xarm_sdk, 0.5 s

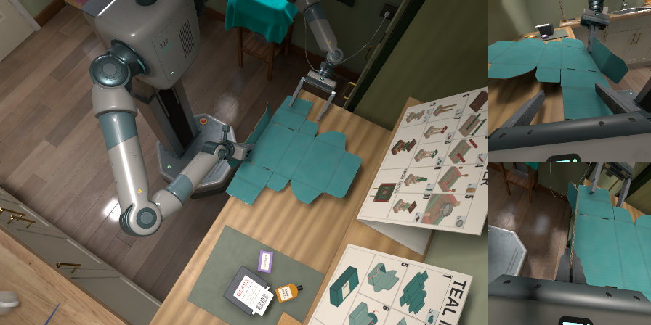R 449 -47 912, 24 64 -73, 95 0 31, 3. L 572 215 932, 0 -88 -47, -100 0 0, 128. Base. Camera 707 -497 2053, -20 30 -93, 85 52 -1
right.set_servo_cartesian([449.0, -46.8, 912.0, 157.3, -37.4, 104.3])
right.set_gripper_position(18)
left.set_servo_cartesian([572.1, 214.9, 931.9, 179.9, -62.0, -90.1])
left.set_gripper_position(849)
base.move(0.0, 0.0, 0.0)

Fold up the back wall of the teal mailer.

right.set_servo_cartesian([449.1, -46.8, 911.0, 157.2, -37.9, 104.3])
right.set_gripper_position(3)
left.set_servo_cartesian([572.2, 179.0, 930.0, 179.9, -62.0, -90.1])
